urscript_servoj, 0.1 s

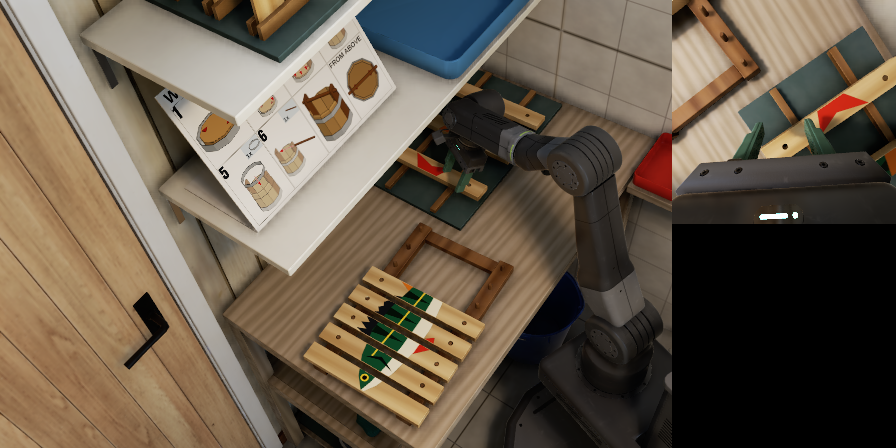R joints -5 28 75 19 70 -81, 591 61 91, 10 31 -95, 98 -17 4, 57. Torso joints 297. Base. Camera -420 772 1604, 56 -21 -80, -52 -84 -14
servoj([-0.0855, 0.4950, 1.3075, 0.3362, 1.2170, -1.4157])
rq_move(122)
set_torso([0.297])
set_base([0.000, 0.000, 0.0000])

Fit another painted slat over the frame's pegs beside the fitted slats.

servoj([0.0037, 0.5162, 1.2860, 0.3707, 1.1183, -1.1810])
